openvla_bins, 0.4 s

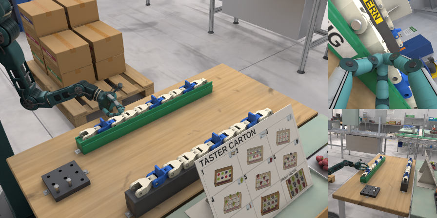R -187 14 1437, 60 45 -66, -71 -7 -70, 0, tips 0 -6 152, 5 3 152, -5 3 152. Base. Camera 921, -4 -80 -59

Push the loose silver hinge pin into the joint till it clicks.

125 126 131 128 128 128 74 128 127 128 128 128 128 127 128 129 128 128 128
